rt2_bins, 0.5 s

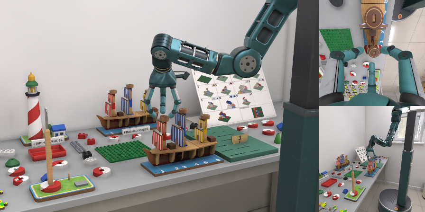R 241 383 960, 0 0 -100, -95 31 0, 48, tips 0 -32 152, 29 16 153, -28 16 152. Base. Camera -1090 768 1342, 93 -26 -25, -27 -96 1

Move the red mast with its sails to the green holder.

0 126 130 128 128 128 128 172 128 128 128 128 128 128 128 128 128 128 128 128
